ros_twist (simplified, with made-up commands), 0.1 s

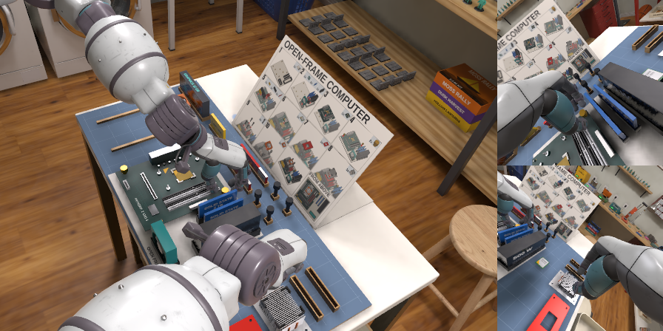R 751 -429 183, 0 0 -100, 95 32 0, 10, tips 21 36 154, 24 79 154, 9 54 93. L 798 -109 59, 0 0 -100, -99 14 0, 27, tips 20 -33 154, 34 -80 155, 9 -80 155. Camera 501 -738 926, 33 58 -75, 91 -41 8

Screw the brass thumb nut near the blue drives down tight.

right_twist: {linear: {x: -0.001, y: -0.002, z: 0.000}, angular: {x: 0.00, y: 0.00, z: 0.00}}
right_gripper: {position: 0.009}
right_thumb: {thumb_x: 0.000, thumb_y: 0.000, thumb_z: 0.000}
right_index: {index_x: 0.000, index_y: 0.000, index_z: 0.000}
right_middle: {middle_x: 0.000, middle_y: 0.000, middle_z: 0.000}
left_twist: {linear: {x: -0.004, y: 0.001, z: -0.006}, angular: {x: 0.00, y: -0.02, z: 1.38}}
left_gripper: {position: 0.024}
left_thumb: {thumb_x: 0.000, thumb_y: 0.000, thumb_z: 0.000}
left_index: {index_x: 0.000, index_y: 0.000, index_z: 0.000}
left_middle: {middle_x: 0.000, middle_y: 0.000, middle_z: 0.000}
